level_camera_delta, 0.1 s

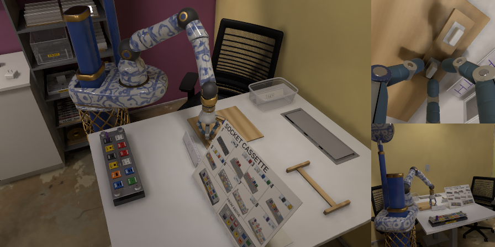R 91 921 1022, 0 100 0, -92 0 -39, 29, tips 0 -23 147, 19 11 146, -19 11 147. Base. Camera 962, -1 64 77, 100 2 0

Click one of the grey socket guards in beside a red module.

R500500500500500500498t500503500i498499500m502499500 B500500500
